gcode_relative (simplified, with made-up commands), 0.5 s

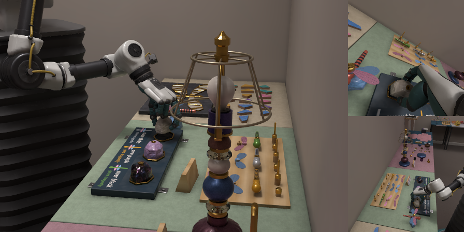R 264 -360 60, 0 1 -100, 44 -90 0, 42, tips 16 18 124, 24 72 125, 6 77 125, -10 43 56, -22 42 51. Base. Camera -507 -1513 526, 55 78 -30, 82 -57 0

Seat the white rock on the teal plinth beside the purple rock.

G91 G1 X-1.7 Y-3.3 Z-18.9 A0.3 B-1.1 C0.5 S26.8
